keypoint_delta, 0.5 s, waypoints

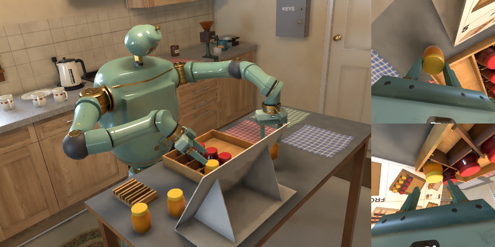R 14 587 1024, 68 73 -2, 3 0 100, 68. L 283 585 1105, 0 100 -1, -100 0 2, 51. Base. Camera 716, -4 40 91, 100 9 0

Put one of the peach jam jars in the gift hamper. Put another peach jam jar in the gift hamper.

R466455456451536502451536502 L467439510511499500491499501 B500500500
